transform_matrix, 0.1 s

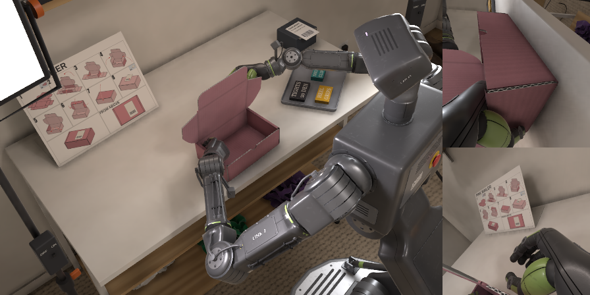R 604 -83 953, -4 93 -37, 100 3 -1, 19, tips 16 34 122, 21 66 124, 4 71 124, -13 69 121, -27 70 109. L 554 110 827, 74 -1 -68, 1 100 0, 4, tips 13 -35 123, 20 -53 124, 5 -55 123, -12 -56 121, -29 -55 109. Base. Camera -294 837 2017, 51 -48 -72, -74 -67 -9
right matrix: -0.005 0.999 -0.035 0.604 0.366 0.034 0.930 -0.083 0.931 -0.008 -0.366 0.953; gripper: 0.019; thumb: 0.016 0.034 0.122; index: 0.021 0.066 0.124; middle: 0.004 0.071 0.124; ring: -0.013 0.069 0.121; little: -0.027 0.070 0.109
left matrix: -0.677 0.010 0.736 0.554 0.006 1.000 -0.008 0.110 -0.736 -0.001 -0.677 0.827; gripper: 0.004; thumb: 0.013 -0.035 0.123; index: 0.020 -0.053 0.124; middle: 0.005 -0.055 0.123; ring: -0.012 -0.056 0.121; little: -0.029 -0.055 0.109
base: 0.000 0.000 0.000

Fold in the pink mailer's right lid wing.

right matrix: -0.004 1.000 -0.031 0.606 0.367 0.031 0.930 -0.080 0.930 -0.007 -0.367 0.953; gripper: 0.000; thumb: 0.018 0.051 0.116; index: 0.021 0.056 0.122; middle: 0.004 0.065 0.123; ring: -0.013 0.066 0.122; little: -0.027 0.068 0.109
left matrix: -0.690 0.005 0.724 0.554 0.005 1.000 -0.002 0.111 -0.724 0.002 -0.690 0.815; gripper: 0.000; thumb: 0.019 -0.061 0.112; index: 0.020 -0.041 0.119; middle: 0.005 -0.052 0.122; ring: -0.011 -0.054 0.120; little: -0.027 -0.052 0.109
